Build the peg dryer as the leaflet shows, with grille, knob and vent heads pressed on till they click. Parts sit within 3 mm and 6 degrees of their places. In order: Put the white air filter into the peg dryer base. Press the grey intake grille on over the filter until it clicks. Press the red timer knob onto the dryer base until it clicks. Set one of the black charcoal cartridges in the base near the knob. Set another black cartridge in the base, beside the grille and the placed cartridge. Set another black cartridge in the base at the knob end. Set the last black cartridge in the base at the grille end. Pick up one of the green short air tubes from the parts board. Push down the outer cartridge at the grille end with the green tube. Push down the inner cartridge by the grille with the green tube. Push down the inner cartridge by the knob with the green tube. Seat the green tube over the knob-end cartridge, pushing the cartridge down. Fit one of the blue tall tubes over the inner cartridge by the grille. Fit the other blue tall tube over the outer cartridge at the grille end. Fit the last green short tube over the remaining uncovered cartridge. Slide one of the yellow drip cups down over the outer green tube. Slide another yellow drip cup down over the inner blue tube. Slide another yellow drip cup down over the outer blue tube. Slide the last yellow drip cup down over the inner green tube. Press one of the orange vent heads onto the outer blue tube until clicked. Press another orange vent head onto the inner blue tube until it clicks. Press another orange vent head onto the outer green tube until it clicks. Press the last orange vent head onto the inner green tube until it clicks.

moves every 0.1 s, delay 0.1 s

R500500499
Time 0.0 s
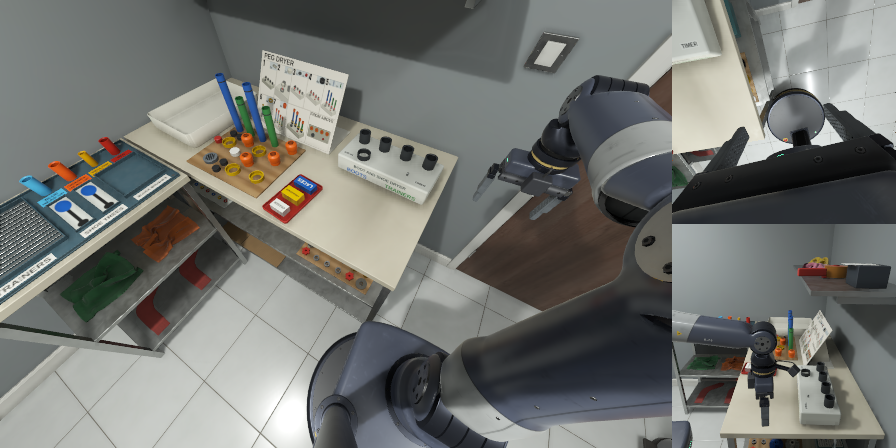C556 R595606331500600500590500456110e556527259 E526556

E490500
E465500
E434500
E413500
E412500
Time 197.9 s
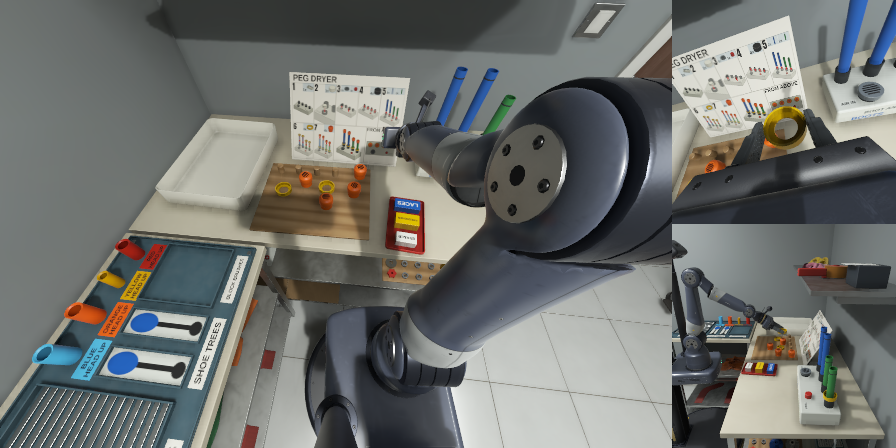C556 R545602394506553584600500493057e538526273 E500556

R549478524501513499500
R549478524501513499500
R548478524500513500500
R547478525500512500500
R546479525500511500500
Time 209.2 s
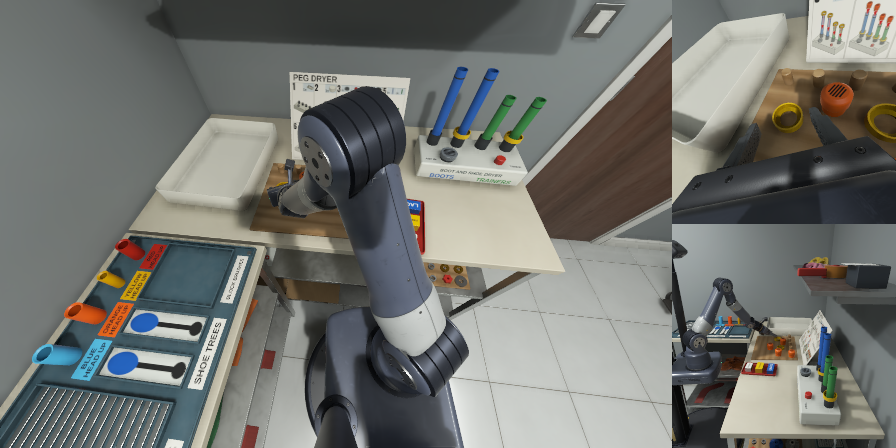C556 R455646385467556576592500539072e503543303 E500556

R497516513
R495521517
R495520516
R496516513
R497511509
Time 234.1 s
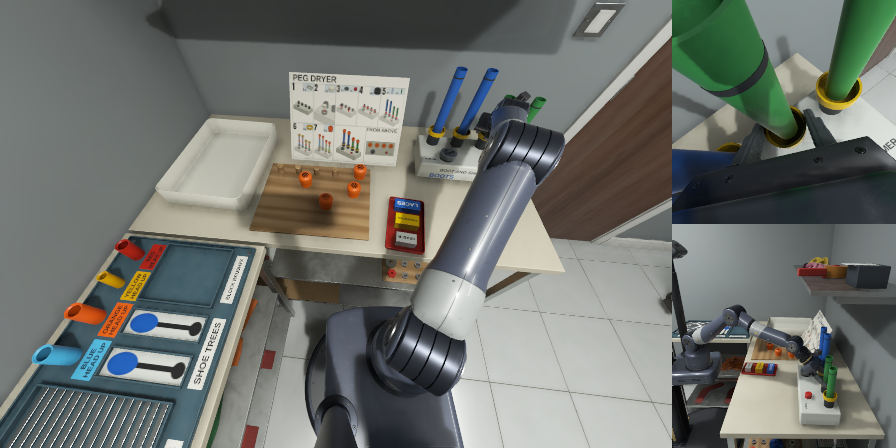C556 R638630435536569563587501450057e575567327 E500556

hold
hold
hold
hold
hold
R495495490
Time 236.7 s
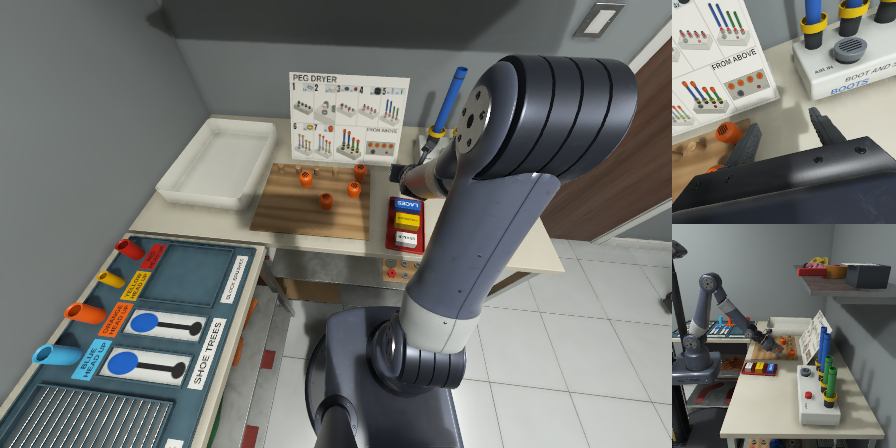C556 R550634389512556582599500485071e540531295 E500556

R450506480504490500500
R450507480503489500500
R449507479503489500500
R449507479503489500500
R448508479502488501500
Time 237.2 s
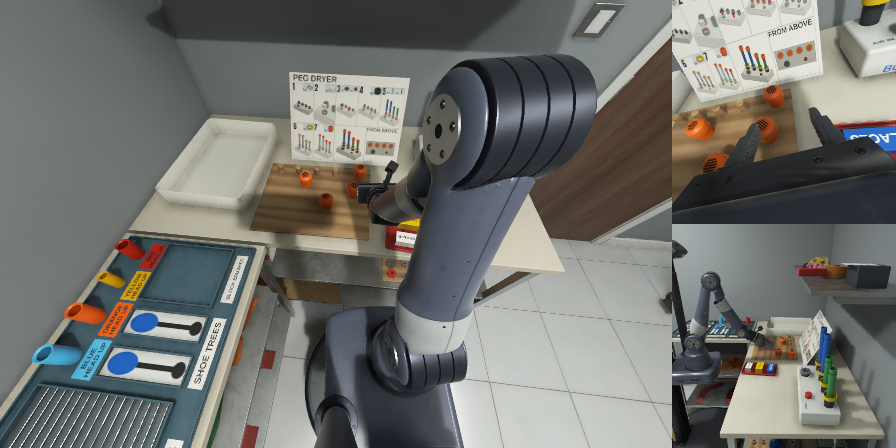C556 R525638379498551586600499502071e533531294 E500556

R451507480502487501500
R453506481502487501500
R459506483502489500500
R466505486501491500500
R475504490501493501500
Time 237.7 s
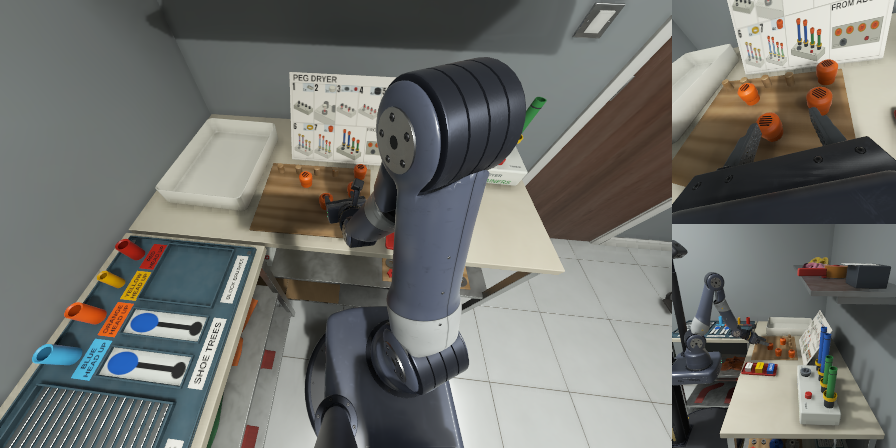C556 R500642369479547586597499524071e523533296 E500556

R483503493500495501500
R492501496
R498499498500499500500
hold
hold
hold
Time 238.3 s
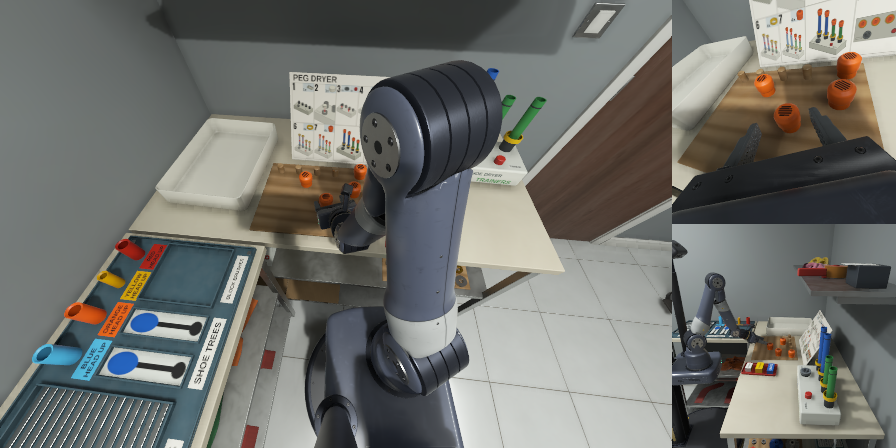C556 R494643366474547584596500530071e519534296 E500556

hold
R501500501
R502500501
hold
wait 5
R498508507
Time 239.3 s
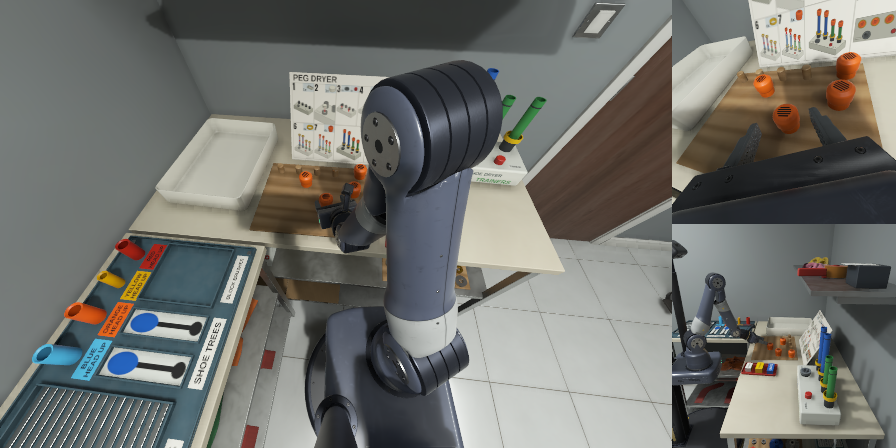C556 R494643366474547584596500530071e520534297 E500556

R496516515
R495520519
R495518518
R495515515
R497511511
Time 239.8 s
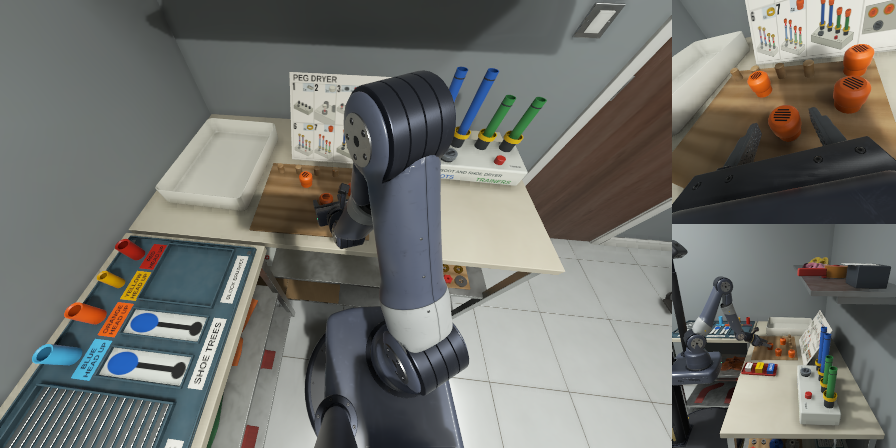C556 R492650374474547584596500530071e515541307 E500556

R499506505
hold
hold
hold
R501499500
R501499500500500500460
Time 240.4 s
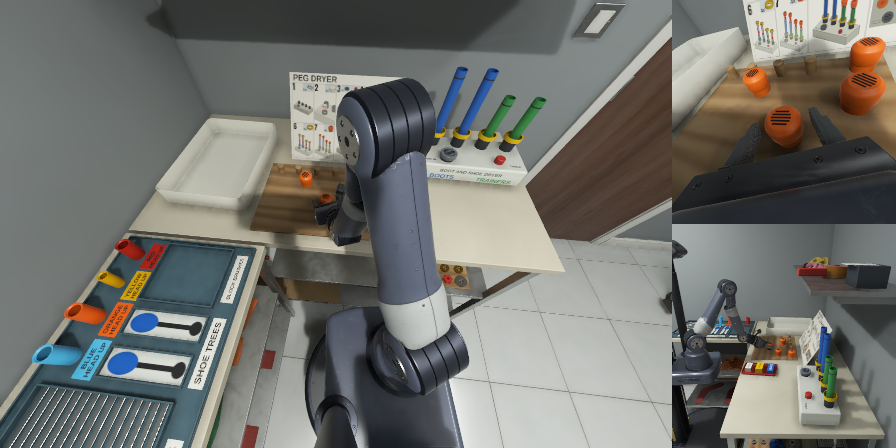C556 R490654377474547584596500530071e513544311 E500556

R501499500500500500460
R501499499500500500460
R501499499500500500460
R501500499500500500460
R501500500500500500490
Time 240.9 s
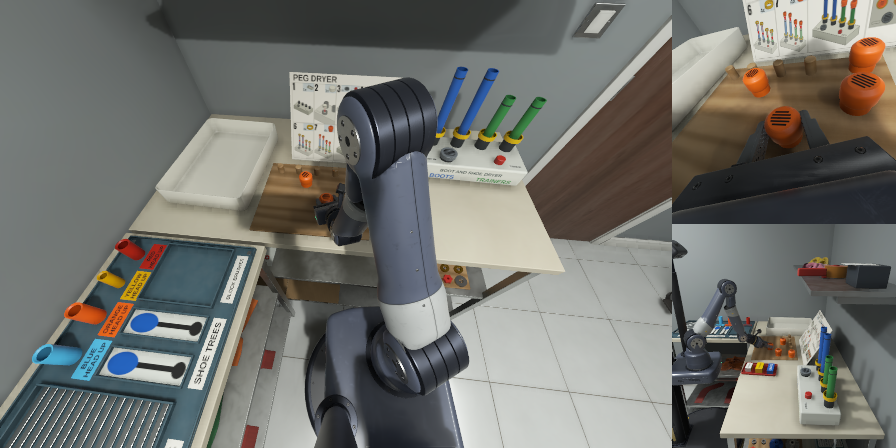C556 R491654377474547584596500530046e514544311 E500556

R501500500500500500490
R500500500500500500490
hold
hold
R501500499
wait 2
R500489501
R499478505
R497467514
R495461523
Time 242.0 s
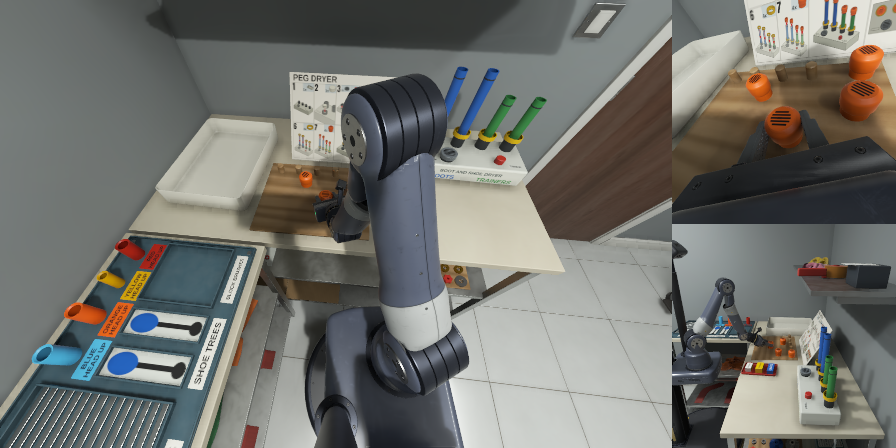C556 R490648379474547584596500530046e517539304 E500556

R493459528
R492458530
R491458532501499501500
R491458532501498501500
R491459532500497500500
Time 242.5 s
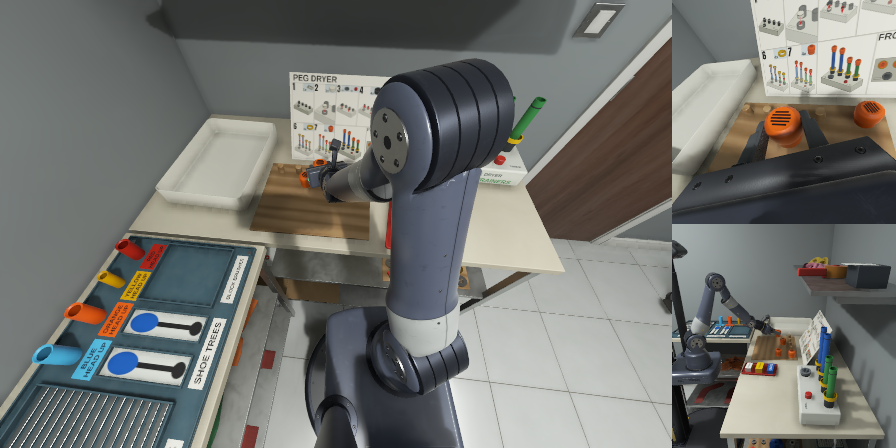C556 R485625395473547584595500531046e523533296 E500556

R491459532500497500500
R491459533500497500500
R490460533500496500500
R490459533500496500500
R490460532501497500500
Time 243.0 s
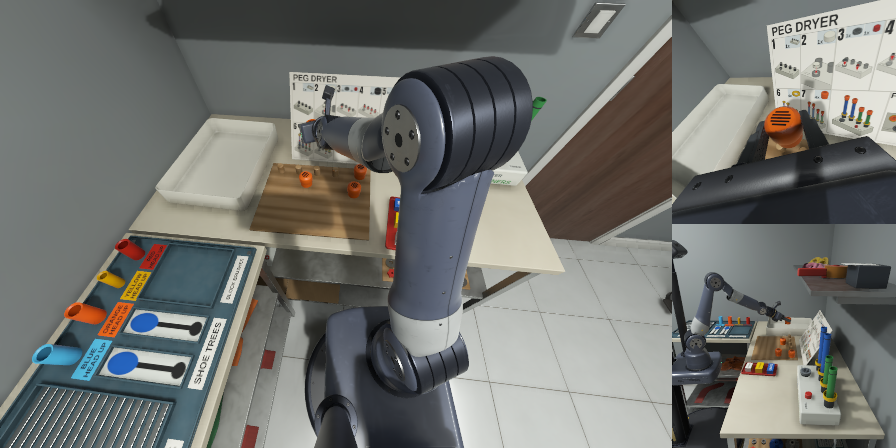C556 R480603414468548582593500537046e524534297 E500556

R490460532
R491460533
R492460533
R492463531
R493466527
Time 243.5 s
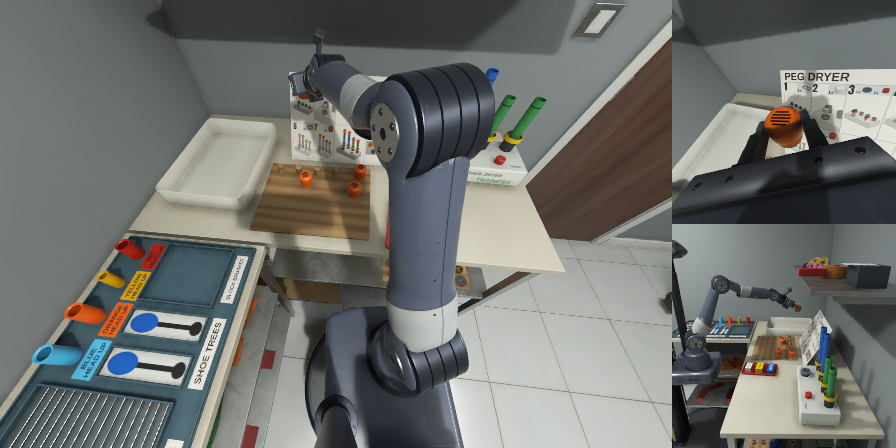C556 R475581432466547581592500538046e521539307 E500556

R494473522
R496479516
R498485510
R500491504
hold
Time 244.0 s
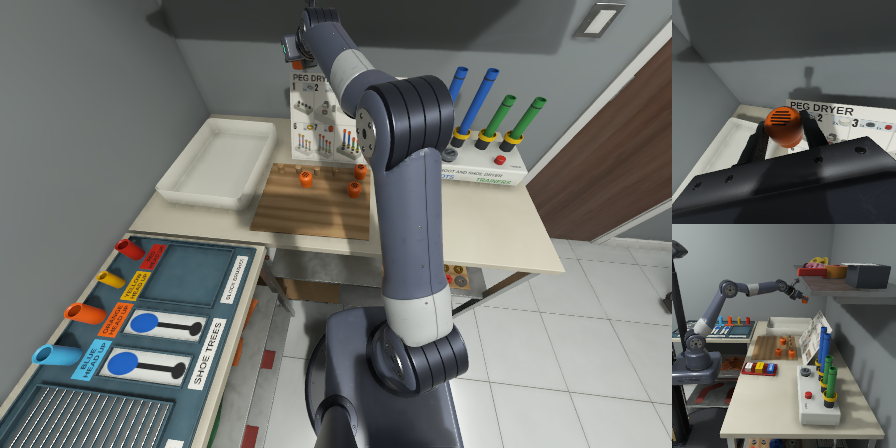C556 R472570442466547582592500538046e519545314 E500556

hold
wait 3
R501498498
hold
hold
hold
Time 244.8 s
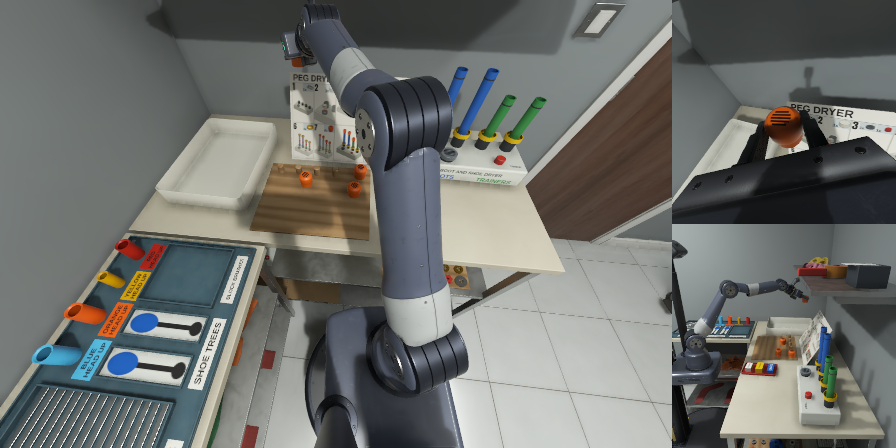C556 R472570442466547582592500538046e519544314 E500556

B500497500
B499490500
B498479499
B496467498
B495457498
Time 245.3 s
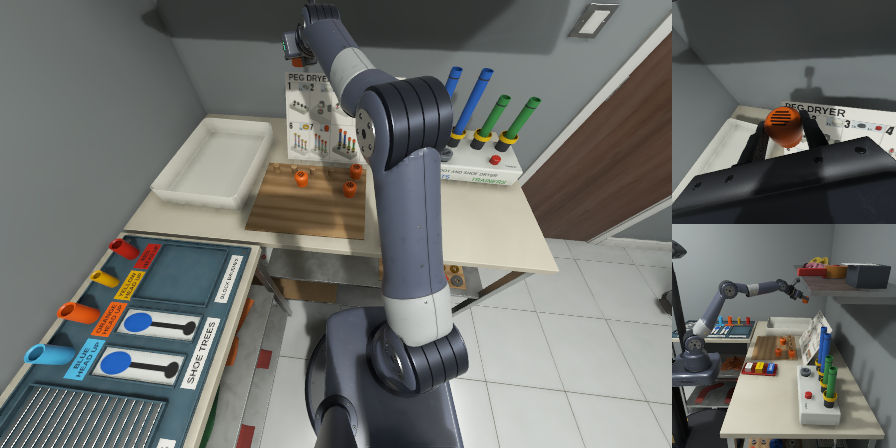C556 R472570442466547582592499538046e518544314 E500556

B494450498
B494444498
B493439497
B493435497
B493434497
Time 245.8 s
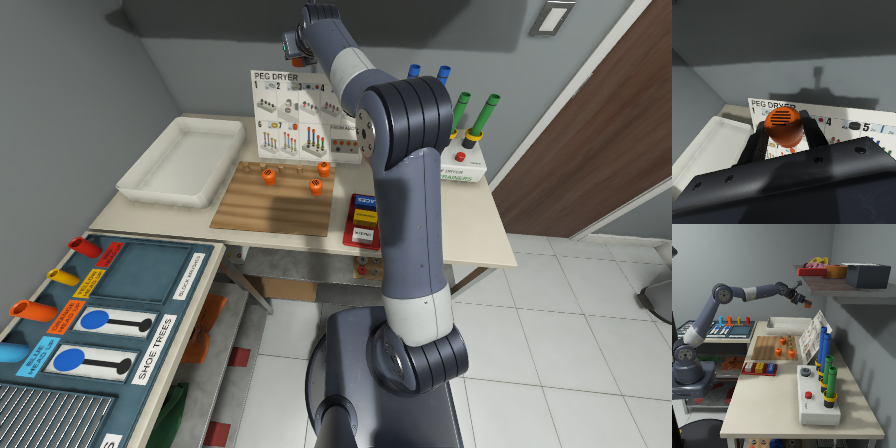C556 R472570442466547582592500538046e516544314 E500556

B493435497
B493440497
B493445498
B494452498
B496460498
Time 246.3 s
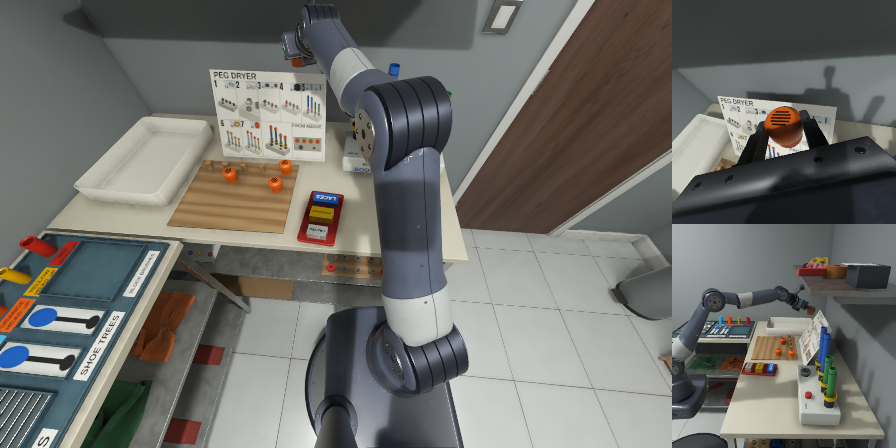C556 R472570442466547582592500538046e516544314 E500556

B497468499
B498479499
B499491500
hold
hold
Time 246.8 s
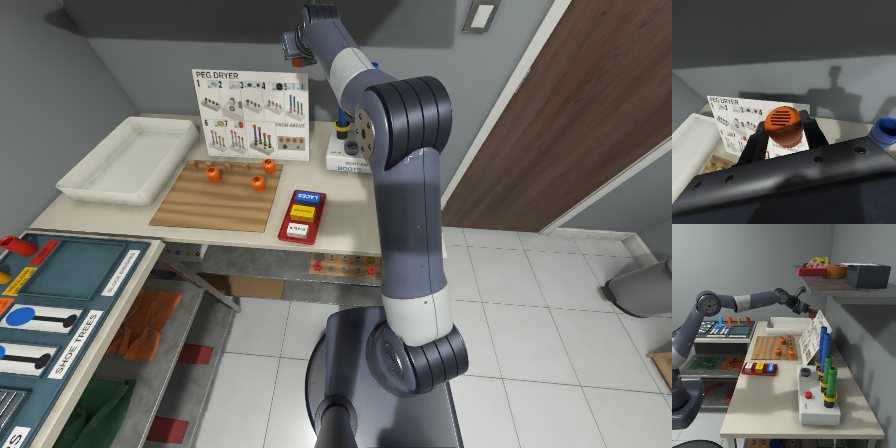C556 R472570442466547582592500538046e519544314 E500556

hold
hold
R512498500500501500500
R524498501500502500500
R537497503500504500500
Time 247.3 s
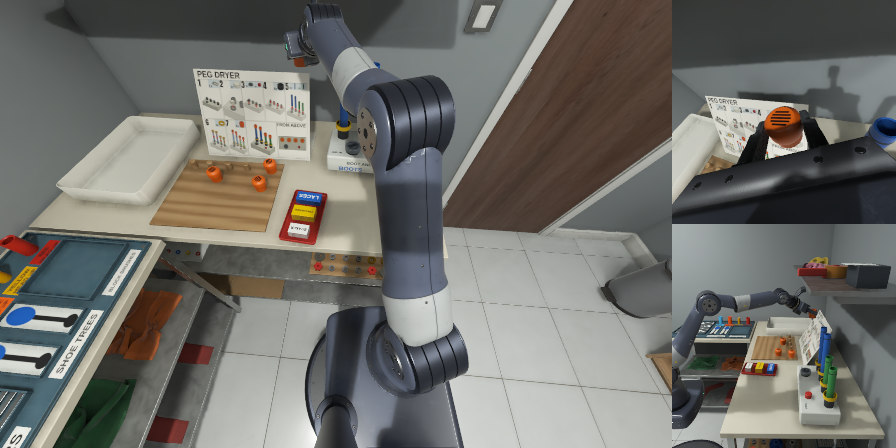C556 R475570442467547582593500537046e520544314 E500556

R545498504500506500500
R549497506500507500500
R548498508500507500500
R541499509500506500500
R532500510500505500500
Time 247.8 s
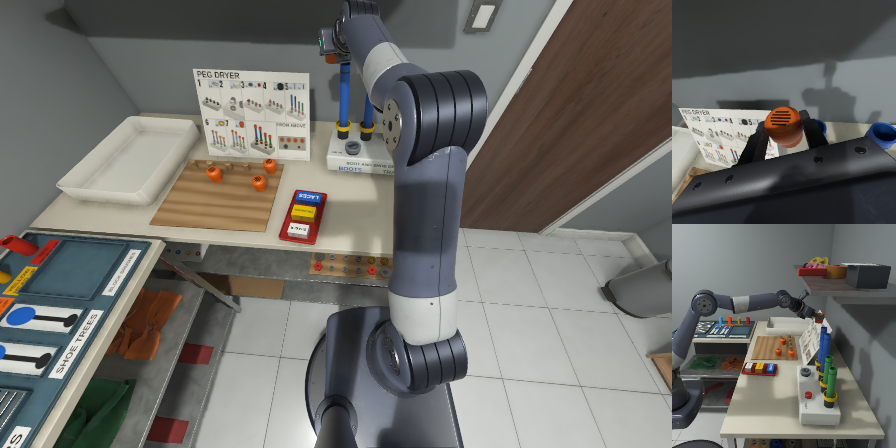C556 R500569446477547585597500526046e528542313 E500556

R521500511500504500500
R512501511
R505500506
hold
hold
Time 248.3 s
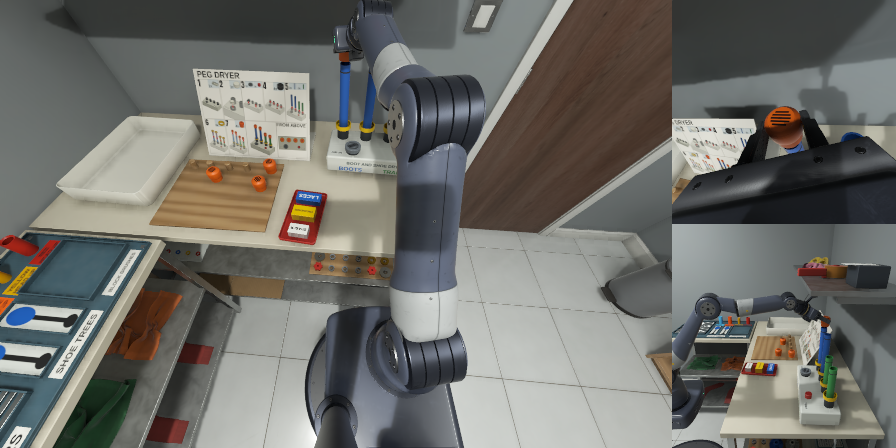C556 R506570451480547586597500523046e530545317 E500556

hold
hold
hold
hold
R500499499
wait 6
R501502497
R501505495
